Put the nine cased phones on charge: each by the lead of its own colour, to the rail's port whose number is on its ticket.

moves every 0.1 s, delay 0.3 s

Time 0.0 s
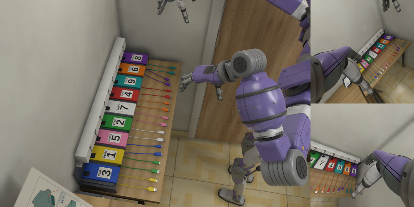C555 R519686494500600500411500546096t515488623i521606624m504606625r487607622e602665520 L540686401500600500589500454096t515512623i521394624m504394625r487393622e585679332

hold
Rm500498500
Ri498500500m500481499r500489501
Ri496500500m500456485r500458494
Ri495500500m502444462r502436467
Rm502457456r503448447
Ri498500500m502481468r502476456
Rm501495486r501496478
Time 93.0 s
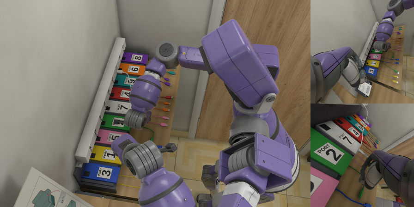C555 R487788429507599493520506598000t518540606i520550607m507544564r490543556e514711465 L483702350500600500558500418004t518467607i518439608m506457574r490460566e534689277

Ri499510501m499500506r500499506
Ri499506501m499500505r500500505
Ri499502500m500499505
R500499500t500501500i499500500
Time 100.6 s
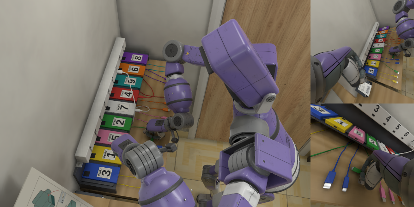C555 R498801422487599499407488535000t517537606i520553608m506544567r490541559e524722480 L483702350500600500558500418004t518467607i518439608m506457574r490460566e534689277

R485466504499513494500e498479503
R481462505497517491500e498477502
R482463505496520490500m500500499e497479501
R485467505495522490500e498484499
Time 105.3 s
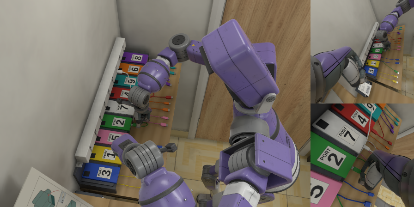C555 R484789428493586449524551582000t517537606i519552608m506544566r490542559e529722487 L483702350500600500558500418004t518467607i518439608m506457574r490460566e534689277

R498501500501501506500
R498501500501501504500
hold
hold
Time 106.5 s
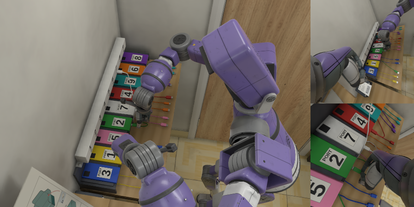C555 R484789428484585450520552583000t517537606i519553608m506545563r490543556e530722489 L483702350500600500558500418004t518467607i518439608m506457574r490460566e534689277

R490500502
R489499502
R488499502
R486499503
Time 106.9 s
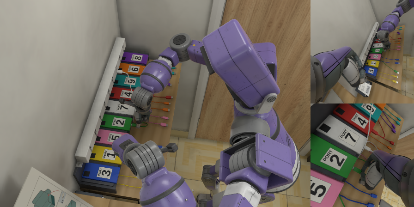C555 R483789428486586450521552583000t516538606i519553609m506545563r490543556e530723488 L484702350500600500558500418004t518467607i518439608m506457574r490460566e535689277

R487500502
R486499502
R484499503
R482499503e495495496
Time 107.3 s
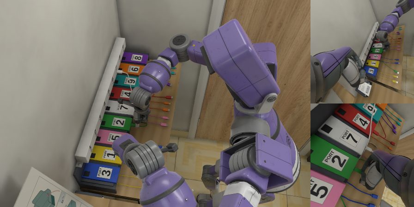C555 R482789429486586450521552583000t515539606i519553609m506545563r490543556e529723487 L484702350500600500558500418004t518467607i518439608m506457574r490460566e535689277

R480499503
R497502500500500500500
Rt508515491i504483489
R500502498
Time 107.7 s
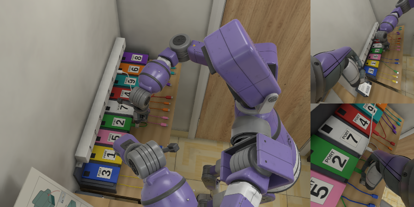C555 R481789429486586451521551583000t514538606i519554609m506545563r490543556e529722487 L484702350500600500558500418004t518467607i518439608m506457574r490460566e535689277

hold
hold
hold
hold
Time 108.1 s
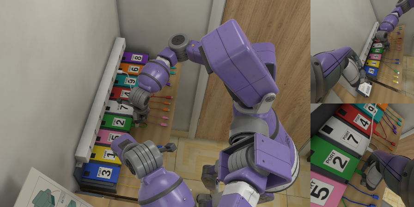C555 R481790429486586450521552583000t512537607i519554609m506545563r490543556e529722487 L483702350500600500558500418004t518467607i518439608m506457574r490460566e534689277

R502501499
R505501498
hold
hold
R501500499
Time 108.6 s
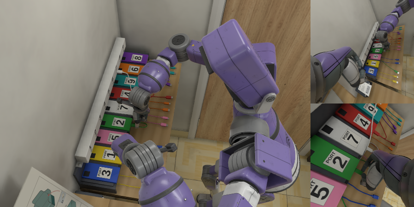C555 R481790429486586450521552583000t513536607i519554609m506545563r490543556e529722487 L483702350500600500558500418004t518467607i518439608m506457574r490460566e534689277

hold
hold
hold
hold
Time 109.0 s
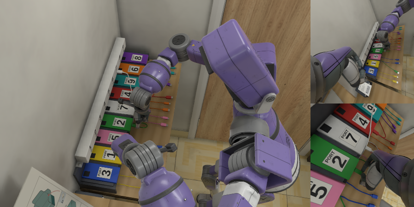C555 R482790428486586450521552583000t514536607i519553609m506545563r490543556e529722488 L483702350500600500558500418004t518467607i518439608m506457574r490460566e534689277

hold
L500502501
Rt502511493i502491492m500500502r500499502 L500505501500501500500
Rt501503497i500501496m500499507r500497506 L500513503500503500500
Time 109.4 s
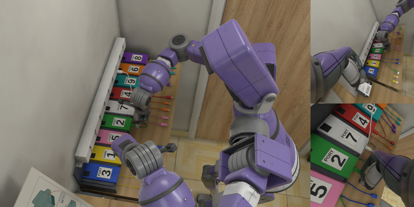C555 R482790428486586450521552583000t517537607i519552609m506545563r490543556e529722487 L483702350500600500558500418004t518467607i518439608m506457574r490460566e534689277

R500500501t501496500i499508499r500499507 L500523506500506499500
R501497502t500495501i498509500m500498508r500499506 L500535508500508499500
R502493503500499499500t500494501i499508501r500499505 L500543510500510499500
R503487505501497499500t500497500i500503500m500499504 L501547512500511499500
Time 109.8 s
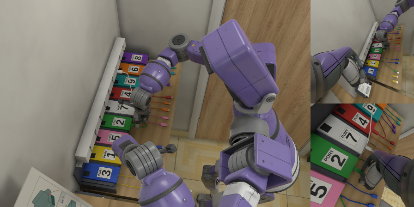C555 R482790428486586450521551583000t517538606i520553608m506545565r490542558e529722487 L483705350500600500556500417004t518467607i518439608m506457574r490460566e535690276

R504480506501493500500t500499500m500500502 L502550512499512499500
R504471507503487500500i500499500 L503549512500512500500
R504463508504480499500m500501501 L505551512500512499500e494508503
R502457508505474499500 L505550512500512499500
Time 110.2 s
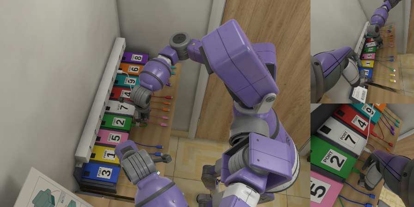C555 R483787430488586451520551584005t517532606i518562608m506543573r490540566e530721489 L483722355502600499544499410004t518467607i518439608m506457574r490460566e534695276

R502454508506471500500t500501500 L505550512499513500500
R504455508507469501500e502471506 L504551512499513499500
R505457510507469502500e505471507 L504550512500512499500
R505461512506470502500 L504550513500512500500
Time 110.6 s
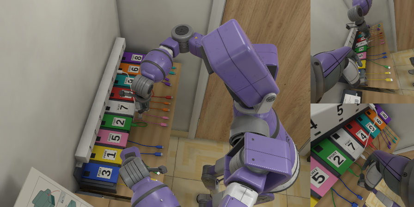C555 R485771433502589454496546589005t517532607i518561608m506543574r490540566e531712492 L485744360503600498526498404004t518467607i518439608m506457574r490460566e531699277

R506463513506469503500 L504550514499513500500
R508467514506469504500 L503549514499514499500e478516519
R509466514505468504500 L503548513499514499500e479516520
R509466514504468505500 L503543511499511500500e483517518
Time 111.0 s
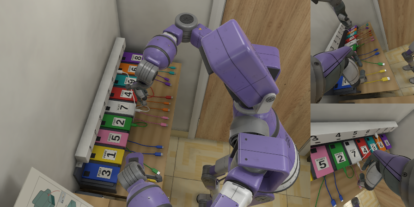C555 R488753438517593468455537581004t518533607i518561608m506544574r490540566e533700495 L487766365504600497507497400004t518467607i518439608m506457574r490460566e524705282

R509467515503469505500 L503537508500508500500e488516515
R509467515503469506500 L501528505500505500500
R509467514502469506500 L500518502
R510467515502469506500 L500511501
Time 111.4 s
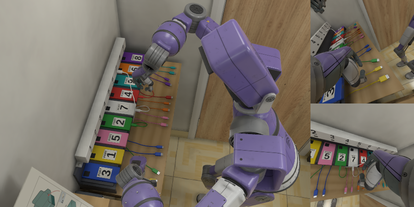C555 R492738445522596485420527554004t518533607i518561608m506544574r490540566e542694502 L489787371504600494488495401004t518467607i518439608m506457574r490460566e516713290

R510466516501469507500 L500504500
R510467516500468507500 L500501500
R510467516499468506500
R509469516498470506500e525500508
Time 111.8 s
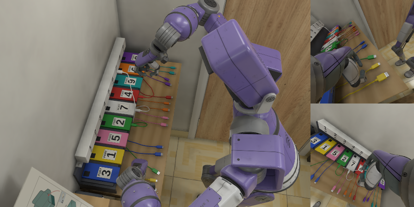C555 R496724451517599498402517513004t518533607i518561608m506544574r490540566e554691509 L489796372504600494484495401004t518467607i518439608m506457574r490460566e514717293

R508471515498472506500e521499506
R507476512498477505500
R505481509498482503500
R503489506499489501500
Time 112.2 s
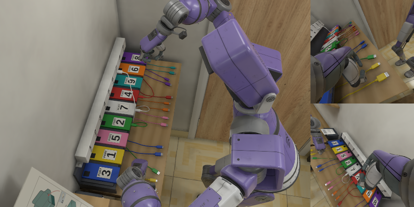C555 R500708459505600502407505463004t518533607i518561608m506544574r490540566e569692515 L489796372504600494484495401004t518467607i518439608m506457574r490460566e514717293

R501495503500495500500
hold
R500500500500500500500
hold
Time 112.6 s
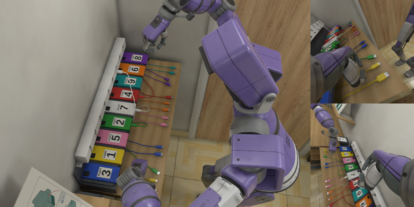C555 R502701463501600500418501442004t518533607i518561608m506544574r490540566e571692515 L489796372504600494484495401004t518467607i518439608m506457574r490460566e514717293

hold
L501501500500502500500
L503503499500504500500
L506507499500507500500
L508510499500510500500
